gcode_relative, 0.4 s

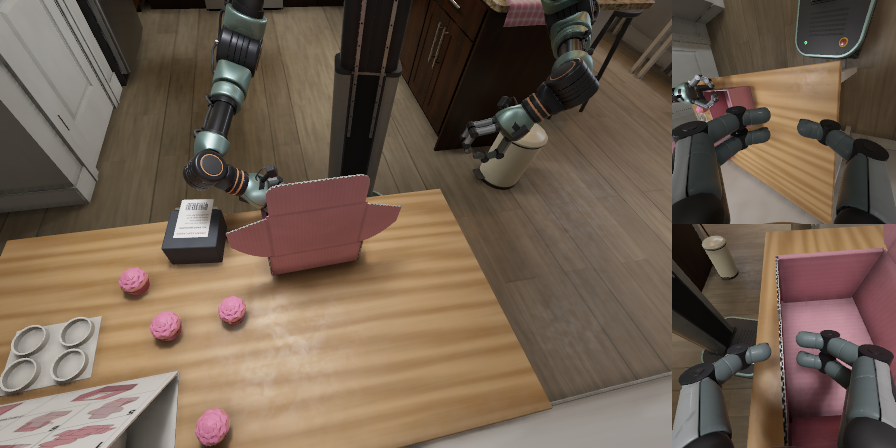R 381 -201 852, -16 77 -62, 98 20 0, 24, tips 0 -22 129, 12 20 131, -12 20 130. L 303 222 975, 1 -58 -82, -1 82 -58, 26, tips 0 22 129, 12 -21 130, -12 -21 130. Base. Camera 913 -143 1506, -59 6 -81, 1 100 6

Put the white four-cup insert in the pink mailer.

T1 G91 G1 X3.0 Y-26.4 Z47.6 A-1.1 B-0.6 C0.3 S24.2
T2 G91 G1 X0.0 Y0.0 Z0.0 A0.0 B0.0 C0.0 S26.0
